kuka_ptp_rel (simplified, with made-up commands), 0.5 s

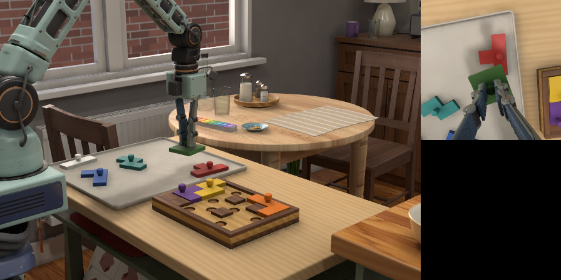R joints -2 34 7 96 -5 50 5, 546 67 106, 0 0 -100, 10 -99 0, 16. Torso joints 380. Base. Camera -434 -1195 578, 62 73 -29, 76 -65 -1

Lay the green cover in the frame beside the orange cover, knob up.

PTP_REL {A1 11.20, A2 -5.23, A3 -2.34, A4 8.91, A5 1.35, A6 -3.78, A7 -9.74}
GRIP(11.6)
